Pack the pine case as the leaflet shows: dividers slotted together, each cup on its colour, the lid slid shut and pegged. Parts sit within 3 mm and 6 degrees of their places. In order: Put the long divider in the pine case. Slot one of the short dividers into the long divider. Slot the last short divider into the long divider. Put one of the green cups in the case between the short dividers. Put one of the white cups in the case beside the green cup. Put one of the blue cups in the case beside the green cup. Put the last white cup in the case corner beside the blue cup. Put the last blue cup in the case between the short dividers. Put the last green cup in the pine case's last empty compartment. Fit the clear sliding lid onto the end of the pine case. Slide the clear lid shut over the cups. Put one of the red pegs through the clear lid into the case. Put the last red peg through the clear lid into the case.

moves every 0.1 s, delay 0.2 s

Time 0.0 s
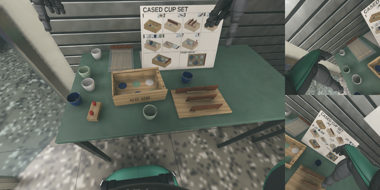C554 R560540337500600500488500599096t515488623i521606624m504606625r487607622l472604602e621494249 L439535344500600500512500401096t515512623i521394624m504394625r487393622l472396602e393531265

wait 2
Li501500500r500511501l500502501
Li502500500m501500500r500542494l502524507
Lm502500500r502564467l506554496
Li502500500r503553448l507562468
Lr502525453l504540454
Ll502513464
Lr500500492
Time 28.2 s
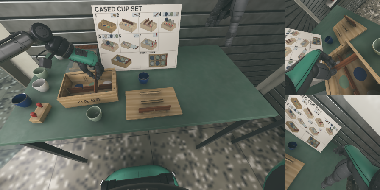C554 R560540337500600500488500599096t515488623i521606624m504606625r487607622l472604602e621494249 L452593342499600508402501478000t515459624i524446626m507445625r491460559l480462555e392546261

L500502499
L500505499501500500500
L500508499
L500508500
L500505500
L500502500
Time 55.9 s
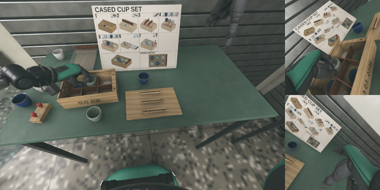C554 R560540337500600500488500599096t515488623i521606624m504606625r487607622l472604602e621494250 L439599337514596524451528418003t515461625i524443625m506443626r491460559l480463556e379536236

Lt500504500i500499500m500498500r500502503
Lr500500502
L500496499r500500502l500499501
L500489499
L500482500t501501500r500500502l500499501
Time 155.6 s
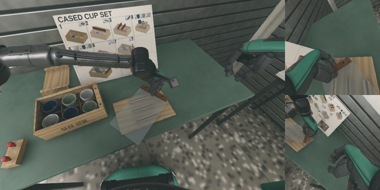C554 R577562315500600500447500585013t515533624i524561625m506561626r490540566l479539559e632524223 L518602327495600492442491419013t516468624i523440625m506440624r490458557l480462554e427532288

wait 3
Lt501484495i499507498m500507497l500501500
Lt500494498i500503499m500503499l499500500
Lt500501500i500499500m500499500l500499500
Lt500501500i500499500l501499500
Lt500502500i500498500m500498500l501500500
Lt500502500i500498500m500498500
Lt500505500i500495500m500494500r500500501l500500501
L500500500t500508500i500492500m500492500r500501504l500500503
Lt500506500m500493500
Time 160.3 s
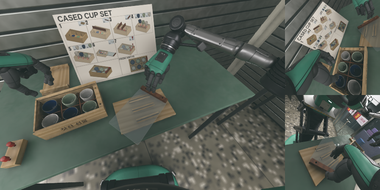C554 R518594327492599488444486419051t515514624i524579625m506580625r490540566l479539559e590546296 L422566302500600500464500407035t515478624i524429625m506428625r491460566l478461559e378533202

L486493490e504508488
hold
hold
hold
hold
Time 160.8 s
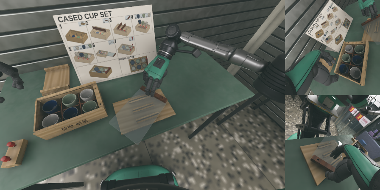C554 R518597327492599489444486418051t515514624i524579625m506580625r490540566l479539559e589546296 L413562295500600500468500405035t515478624i524429625m506428625r491460566l478461559e380536195

hold
R500507500t500504500i500497500m500497500
R499514500t500510500i500492500m500492500
R499519500t500513500i500488500m500488500
R499517501t500511500i500488500m500488500
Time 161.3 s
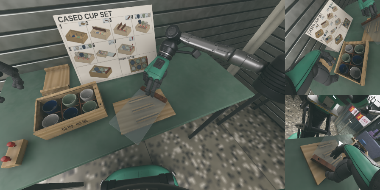C554 R518600327492599489444486418044t515517624i524576625m506577625r490540566l479539559e589548296 L413562295500600500468500405035t515478624i524429625m506428625r491460566l478461559e380536195

R500511500t500510500i500488500m500488500
R500504500t500502500i500498500m500499500
R501503500500500499500t501509498i499495499m500495499r500500499l500500499
R501503501t502522492i498489496m499489495r500500497l500500497
Rt504533485i497482493m499482492l501500497
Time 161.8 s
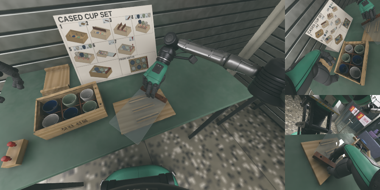C554 R517604327492599488444486418020t515530624i524564625m506565625r490540566l479539559e588549296 L413562295500600500468500405035t515478624i524429625m506428625r491460566l478461559e380536196

Rt504532485i498482494m499484493r500500497
Rm499484493r500500497l501501498
Rl500500498
Ri497485494r500500497l500500498
Rt503529486m500486493r500500497l500500498
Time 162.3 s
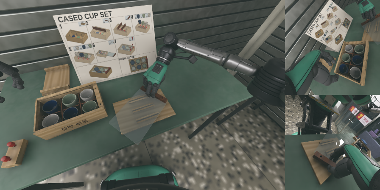C554 R517604327492599488444486418012t515534623i524561625m506561624r491540561l479540555e587549296 L413562295500600500468500405035t515478624i524429625m506428625r491460566l478461559e380536195

Rt503527488i498487495m500487494l500501498
Rt503525489r499501497l500501498
Rt503524490i499488496m499488495l500501498
Rt502523490i498489496
Rm499489495r500501499l500501499
Rt502522491r500502499
hold
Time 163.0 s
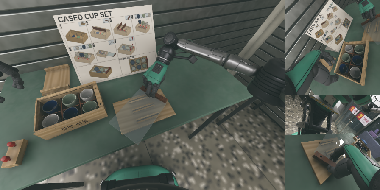C554 R517604327492599488444486418013t515534623i523561624m506561624r490542556l478542551e587549296 L413562295500600500468500405035t515478624i524429625m506428625r491460566l478461559e380536195

Rl502498502
hold
Rl501498502
Rl501498502
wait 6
R500487500
R500471501e505486502
R500453501e506479503
R500445500e505478503
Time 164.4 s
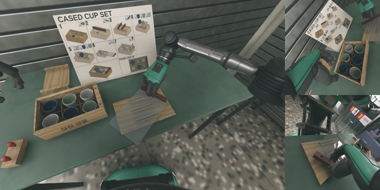C554 R517599327492599489444486418013t515534623i523562625m506562625r490543556l480538554e588547296 L413562295500600500468500405035t515478624i524429625m506428625r491460566l478461559e380536195

R499443501499503501500e504480502
R499448503499506501500e504482501
R498464506498511502500e506488499
R497480509497516504500e508496497
R496492511496519504500e509502495
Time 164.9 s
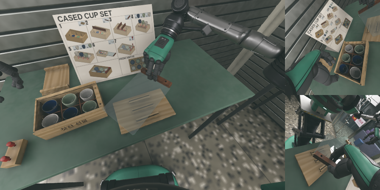C554 R517574328491599489438485423013t515535623i523562625m506562625r490543556l480538554e591537296 L413562295500600500468500405035t515478624i524429625m506428625r491460566l478461559e380536195

R496495511497519504500l500500501e511503493
R496499510497519504500e512503493
R496501510498520504500
R496503510497520504500
R496506510498519504500
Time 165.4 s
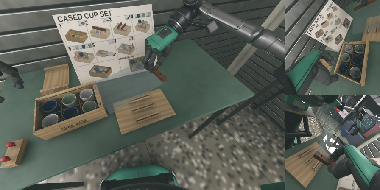C554 R514572334481597488418478448013t515535623i523562625m506562625r490543556l479538554e596538293 L413562295500600500468500405035t515478624i524429625m506428625r491460566l478461559e380536195

R496516509498517504500
R498526507499514503500
R499531504499508502500
R500527501
R500517500e499504499
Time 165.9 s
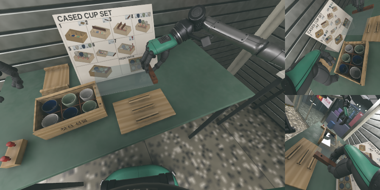C554 R513581338474596491408472472013t515535623i523562625m506562625r490543556l479538554e601544290 L413562295500600500468500405035t515478624i524429625m506428625r491460566l478461559e380536195

hold
R500499500
hold
hold
R500503497501499500500
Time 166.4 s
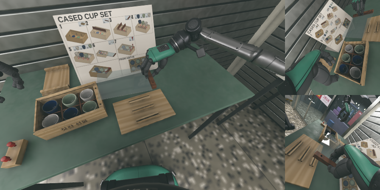C554 R512586338473596491408472472013t515535623i523562625m506562625r490543556l479538554e601545289 L413562295500600500468500405035t515478624i524429625m506428625r491460566l478461559e380536195

R500508495501498498500
R500513495501498498500
R499514498501499498500
R499513500501500497500
R499510500500500497500
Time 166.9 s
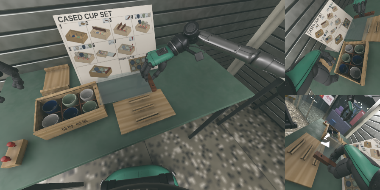C554 R512591337476597492408475470013t515535623i523562625m506562625r490543556l479538554e600546289 L413562295500600500468500405035t515478624i524429625m506428625r491460566l478461559e380536195

R499505499500499498500
R499502499500498499500
R499499499501497499500
R499499500500496500500
R497499502500495500500
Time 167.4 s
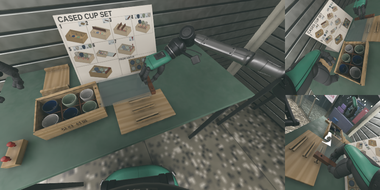C554 R512594336480598493408479467013t516534623i523562625m506562625r490543556l479538554e599547290 L413562295500600500468500405035t515478624i524429625m506428625r491460566l478461559e380536195

R495499505500494500500
R493499508500494500500
R493499509500494500500
R492499508500495501500
R491499505500496502500
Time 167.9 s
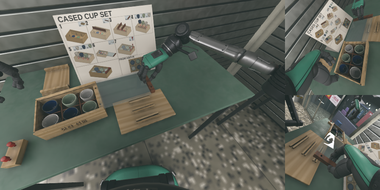C554 R510594339481598491411479459013t516534623i523562625m506562625r490543556l479538554e592547294 L413562295500600500468500405035t515478624i524429625m506428625r491460566l478461559e380536195

R491499501499497502500
R490499498499499503500
R492499497499500503500
R494500498
R497499499500500502500
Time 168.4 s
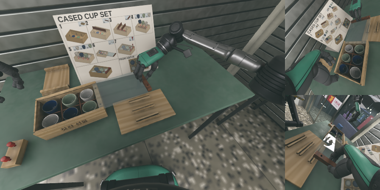C554 R505594340478597489414475455013t516535623i523562625m506562625r490543556l479538554e588548296 L413562295500600500468500405035t515478624i524429625m506428625r491460566l478461559e380536195

Re501497501
hold
R501499500
hold
hold
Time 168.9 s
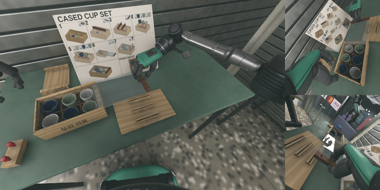C554 R504594339477597489414474455013t516535623i523562625m506562625r490543556l479538554e588547296 L413562295500600500468500405035t515478624i524429625m506428625r491460566l478461559e380536195

R490499495
R480499491
R473499487
R473499487
R474499488
R476499489
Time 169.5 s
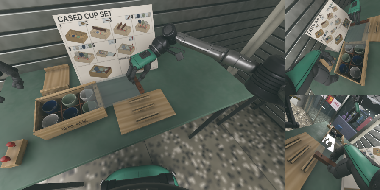C554 R495594335477597489414474455013t516535623i523562625m506562625r490543556l479538554e585549297 L413562295500600500468500405035t515478624i524429625m506428625r491460566l478461559e380536195

R484499493
hold
hold
hold
hold
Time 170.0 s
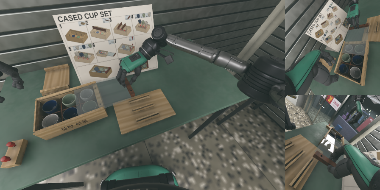C554 R489594332477597489414474455013t516535623i523562625m506562625r490543556l479538554e582549298 L413562295500600500468500405035t515478624i524429625m506428625r491460566l478461559e380536195

hold
Rt501511496i499494498m500494497
Rt501500500i500499500m500499500
Rt500499500i500501500m500501500
Rt500498500i500501500m500501500
R500500499t500499500i500502500m500502500
Rt500498500i500503500m500503500
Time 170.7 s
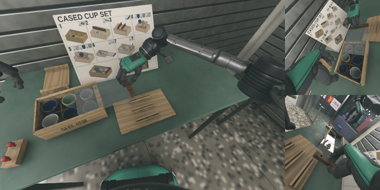C554 R489593332477597489414474455017t516532623i523564625m507564625r490543556l479538554e582549298 L413562295500600500468500405035t515478624i524429625m506428625r491460566l478461559e380536195

Rt500494501i500505500m500505500r500499502l500500502
Rt499493501i501503500r500498506
Ri501502500r500499505
Rr500499503l501500502
R497499498r500500502
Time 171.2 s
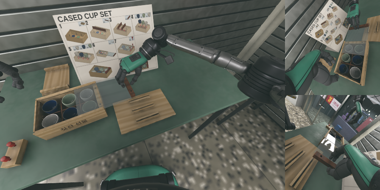C554 R489594332476597489414474456028t515525624i523568625m507569625r490541561l479538556e582550298 L413562295500600500468500405035t515478624i524429625m506428625r491460566l478461559e380536195

R490499495r500500502e495496503
R482499492r500500502l500501501
R477498489r500500502
R474499487r500500502l500501501
R474499487
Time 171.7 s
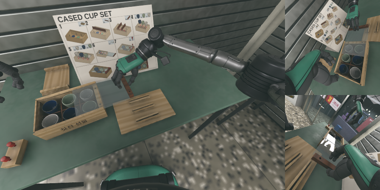C554 R483593329476597489414474455031t515523624i524569625m507569625r490541564l479538558e579549299 L413562295500600500468500405035t515478624i524429625m506428625r491460566l478461559e380536195

R474499488r500499501l500500501
R474499488t501502500r500499501l500500501
R474499488e485498504
R474499487r500500501
R475499488
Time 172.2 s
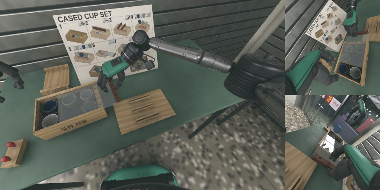C554 R470593323477597488414474455030t515524624i524569625m507569625r490540566l479539560e572549300 L413562295500600500468500405035t515478624i524429625m506428625r491460566l478461559e380536195

R475499488
R479500490
R486500493t500501500
R492500496
R494499497
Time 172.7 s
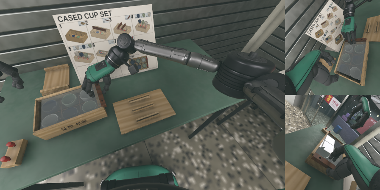C554 R459593318477597488414474456030t515524624i524569625m507569625r490540566l479539560e564549301 L413562295500600500468500405035t515478624i524429625m506428625r491460566l478461559e380536195

R496500498
Rt499501500
R501500500
R503499501
R504498502
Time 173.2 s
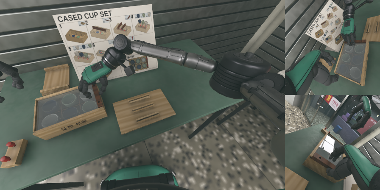C554 R457593317477597488414474456029t515525624i524569625m507569625r490540566l479539560e563549301 L413562295500600500468500405035t515478624i524429625m506428625r491460566l478461559e380536195

Rt500499500
hold
hold
R502484500e504490502 L505502513501510500500t500499500i500501500m500501500
R507469500500502499500e511481504 L510505525501521499500t500495499i500502500r500500499
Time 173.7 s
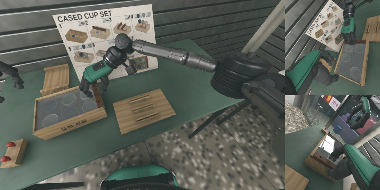C554 R458592317476596488414474456030t515524624i524569625m507569625r490540566l479539560e564549301 L413562295500600500468500405035t515478624i524429625m506428625r491460566l478461559e380536195

R520463500500508498500e529477501 L512509528501528499500t500499500i500501500r499500500
R534470499500515498500e546479496 L509512522501529499500
R545478498500519497500e556480489 L505513511502530499500
R549488497500520497500e556483484 L501515500502531499500
R549492498500520497500e553484480 L495517489502531498500
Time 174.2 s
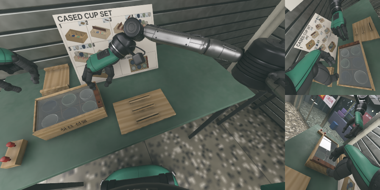C554 R470579317478597493407477471030t515524624i524569625m507569625r490540566l479539560e580539300 L417567306502600501431502428032t515476624i524430625m506429625r490460566l478461559e377531209

R549495498500520496500e550485476 L491519482501531498500
R551492499500520496500e549484471 L487518476501530498500
R553491499500519496500e546485467 L486516471501530499500
R556489500499519497500e544488462 L484514463501531499500
R557487500499517497500e540490459 L483510457500531499500
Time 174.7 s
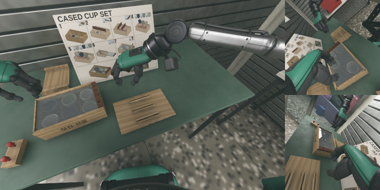C554 R496575317483598501402483505030t515524624i524569625m507569625r490540566l479539560e606531287 L413575296505600502404505473032t515476624i524430625m506429625r490460566l478461559e377531210

R557485501499516497500 L480507452499530499500
R556484502499514497500 L479505449499529499500
R556483503499513497500 L479504447499528499500
R557482503499512497500 L480507448499527499500
R557483502498513497500 L483519457499523500500
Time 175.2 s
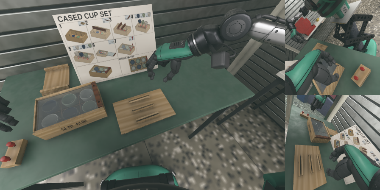C554 R524568318487599504406487532030t515524624i524569625m507569625r490540566l479539560e624528265 L404579273508600499403508523032t515476624i524430625m506429625r490460566l478461559e379534201

R557485501498514497500 L487532468499517500500
R554490499497517497500 L493536482499510500500
R550494496497519497500 L497530493e501502500
R545498494497520497500 L499517499
R543500493497520497500 L500506501500500501500
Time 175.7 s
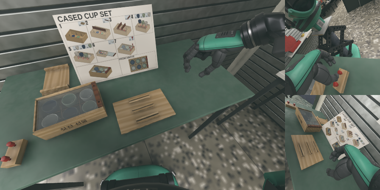C554 R552562318492600504418492557030t515524624i524569625m507569625r490540566l479539560e632528243 L399593259508600496412509547032t515476624i524430625m506429625r490460566l478461559e380535195

R542500493497520497500
R541500493497519496500
R536500494498517497500e499504475
R529500495498514498500
R518500497499509499500
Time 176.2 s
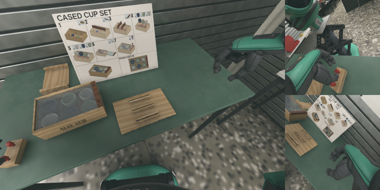C554 R572562315498600501441498581030t515524624i524569625m507569625r490540566l479539560e633529226 L399594259508600496412509547032t515476624i524430625m506429625r490460566l478461559e380535195

hold
hold
hold
hold
L499505500t500497500i500503500m500502500
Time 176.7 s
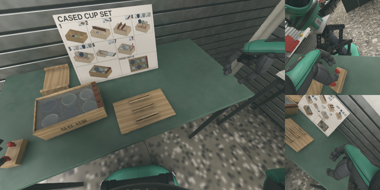C554 R577562314499600500448499585030t515524624i524569625m507569625r490540566l479539560e632530223 L399594259508600496412509547032t515476624i524430625m506429625r490460566l478461559e380535195

L499512500t500492500i500508500m500507500
L499516501t500488500i500512500m500511500
L499515501i500508500m500511500
L499509501t500491498i499504499m500503499r500500499
Lt500499500i500502500m500501500r501500500
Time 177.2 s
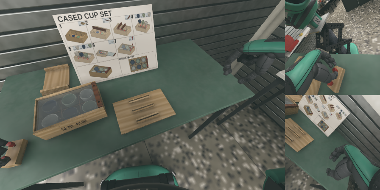C554 R577562314499600500448499585030t515524624i524569625m507569625r490540566l479539560e632530223 L398600259508600496412509547012t515466625i524440626m506439625r490460566l478461559e380534197

Lt500493498i499505499m500504499r500500499l501500499
Lt501485494i499509497m499510496r500500497l501500498
Lt502482493i498509497m499510496l501500497
Lt501486495i499506498m499508497r500500497
Lm500508497r500500497l501500498
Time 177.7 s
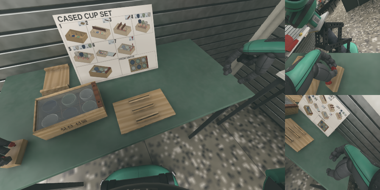C554 R577562314499600500448499585030t515524624i524569625m507569625r490540566l479539560e632530223 L398601259508600496412508547005t516462623i523444625m506441625r490460564l479461557e379534197

Lt500489496l501500498
Lt500490497r500500497l500500498
Lt500491497i499504499m500507497l500500498
Li499503499r500499497l500500498
Lt500492497m500506497l500499498
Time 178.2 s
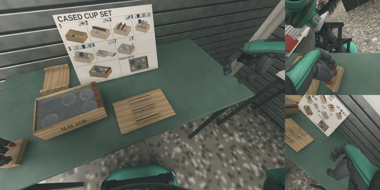C554 R577562314499600500448499585030t515524624i524569625m507569625r490540566l479539560e632530223 L398601259508600496412508547006t516463624i523444625m506441625r490460560l479460554e379534197

Li500502499m500505498r500499498l500499498
Lt500492498l502502501
hold
hold
hold
hold
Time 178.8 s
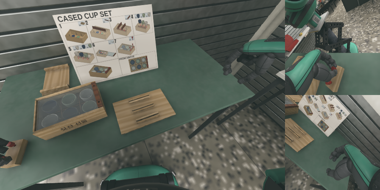C554 R577562314499600500448499585030t515524624i524569625m507569625r490540566l479539560e632530223 L398601259508600496412508547006t516463624i524444625m506441625r490459558l480462554e379534197

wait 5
L500485500e502504497
L500469500e502505494
L500455500
L502450501
L510450507499499500500
L520457515499497500500
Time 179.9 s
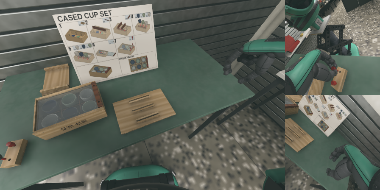C554 R577562314499600500448499585030t515524624i524569625m507569625r490540566l479539560e632530223 L398588259508600497412508547006t516463624i524444625m506441625r490459558l480462554e380535195

L532473524500495500500
L541487529500494500500
L545497532500494499500
L546500533500493499500
L546501533500493500500
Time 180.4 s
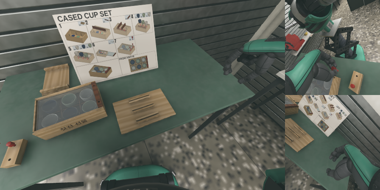C554 R577562314499600500448499585030t515524624i524569625m507569625r490540566l479539560e632530223 L412573269507600497409508541006t516463624i524444625m506441625r490459558l480462554e377532205

L547500532500493500500
L547500532501493499500
L546500533501493499500e501489540
L545500533501493499500e505487542
L545500533501493500500
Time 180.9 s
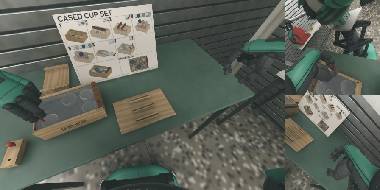C554 R577562314499600500448499585030t515524624i524569625m507569625r490540566l479539560e632530223 L434573286508600497405509530006t516463624i524444625m506441625r490459558l480462554e377528224

L546501533501493500500
L546501533501493500500
L545502532501493499500
L541506529501494499500e517493537
L528513520501496499500
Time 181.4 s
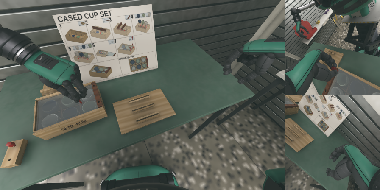C554 R577562314499600500448500585030t515524624i524569625m507569625r490540566l479539560e632530223 L457573302508600498402508519006t516463624i524444625m506441625r490459558l480462554e382523246

L515518511501497500500
L505515504
hold
hold
hold
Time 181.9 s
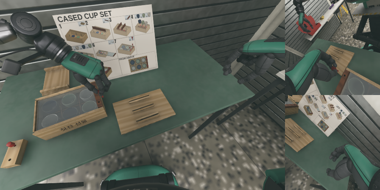C554 R577562314499600500448500585030t515524624i524569625m507569625r490540566l479539560e632530223 L467579310508600499401508514006t516463624i524444625m506441625r490459558l480462554e386523254

L494503497500500501500
L489505495
L486507493500500502500
L487507494
L492506496
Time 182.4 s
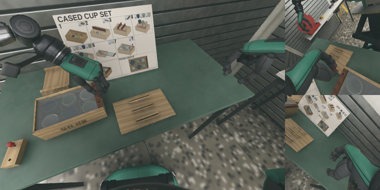C554 R577562314499600500448499585030t515524624i524569625m507569625r490540566l479539560e632530223 L464580308508600499401508514006t516463624i524444625m506441625r490459558l480462554e385524251

L498505499499500501500
L501505501
L502505502
L501505501
L501505501
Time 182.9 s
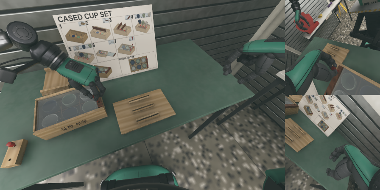C554 R577562314499600500448499585030t515524624i524569625m507569625r490540566l479539560e632530223 L462583307506600498401506514006t516463624i524444625m506441625r490459558l480462554e384524251

hold
hold
hold
hold
L500502499
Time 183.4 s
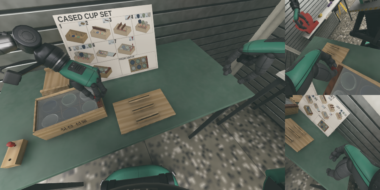C554 R577562314499600500448500585030t515524624i524569625m507569625r490540566l479539560e632530223 L462585308506600498401506514006t516463624i524444625m506440625r490459558l480462554e385525251

L500505499
L499508499
L499509500
L500509500
L500507500e501499502
